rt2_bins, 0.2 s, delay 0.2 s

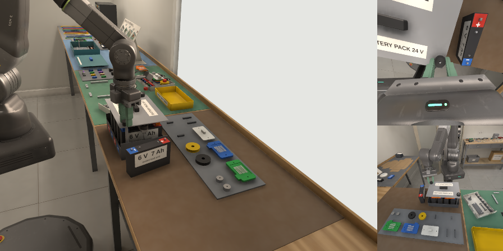R 363 -293 1001, 0 0 -100, 5 -100 0, 26. Base. Camera -27 -1010 1433, 60 64 -48, 75 -66 8

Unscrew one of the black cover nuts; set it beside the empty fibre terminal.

0 128 128 129 128 128 215 254 128 128 128
